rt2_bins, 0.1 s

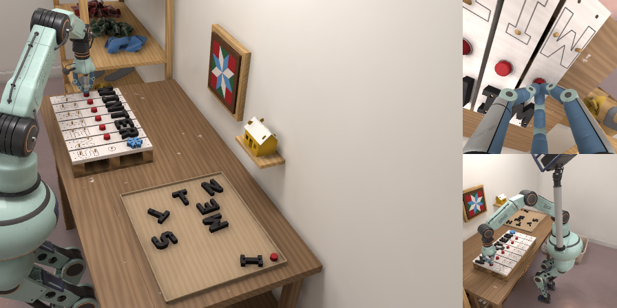R 288 539 106, 0 1 -100, 2 100 1, 0, tips 0 -7 146, 6 3 147, -6 3 147. Base. Camera -41 -1250 1077, 42 70 -58, 88 -46 9

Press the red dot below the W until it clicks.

0 128 128 133 128 128 128 251 128 128 128 128 128 128 128 128 128 128 128 128
